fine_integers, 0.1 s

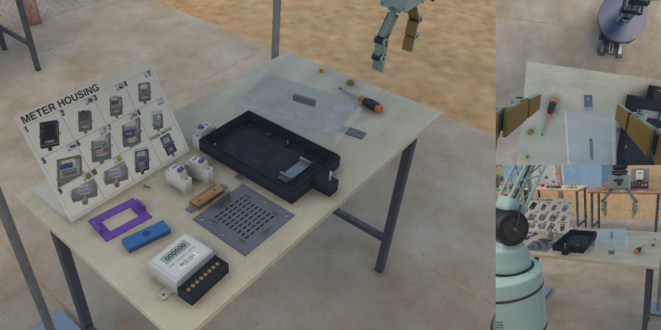R 691 -345 268, -1 -1 -100, 0 100 -1, 156. Camera 82 963 966, 52 -58 -62, -74 -67 0
69137,-34502,26833,-48,-31364,132,15617

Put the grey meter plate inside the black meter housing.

71000,-28374,24533,-50,-31429,40,15007
